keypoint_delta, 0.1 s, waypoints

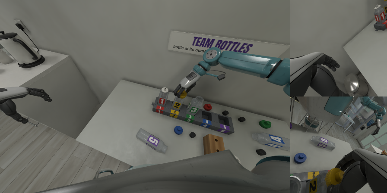R 213 427 356, -1 100 3, -91 0 -42, 43, tips 14 15 124, 21 73 125, 4 74 125. L -428 330 198, 0 100 0, -26 0 -96, 85, tips 15 3 124, 21 -97 125, 4 -97 125. Base. Camera 623, 0 78 62, 100 0 0

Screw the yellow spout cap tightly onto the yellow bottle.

R495502502494501457515500543t503528494i500483495m500490497 L500500500501501505499501496t500500500i500500500m500499500 B500500500
